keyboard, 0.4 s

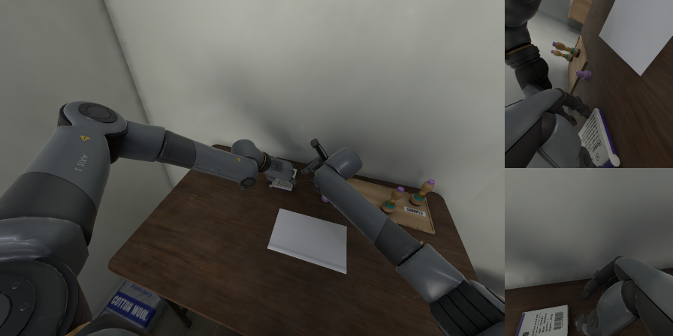R 203 505 567, -51 78 35, 68 12 73, 10, tips 17 28 124, 25 65 125, 6 44 75, -13 40 66. L 112 534 535, 19 86 47, -97 10 20, 53, tips 15 2 124, 27 -90 125, 6 -45 63, -13 -42 57. Base. Head 21 41. Camera 552, 0 66 75, 100 0 0

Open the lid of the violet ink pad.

R> a1 f1 w1 L> d1 r1 x15
